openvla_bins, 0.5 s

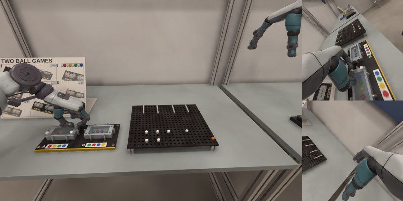R 455 -200 539, 0 85 52, -39 -48 79, 119, tips 21 -14 152, 30 130 154, 6 130 155. L -319 110 605, -2 85 52, -97 12 -23, 2, tips 24 -41 133, 27 -72 135, 9 -55 79. Base. Head -23 31. Camera 1245, 0 -86 -52

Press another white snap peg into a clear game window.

128 128 128 128 128 128 255 128 128 128 128 128 128 128 128 128 128 122 124 128 128 128 15 128 128 128 128 126 128 127 129 138 128 128 128 128 128
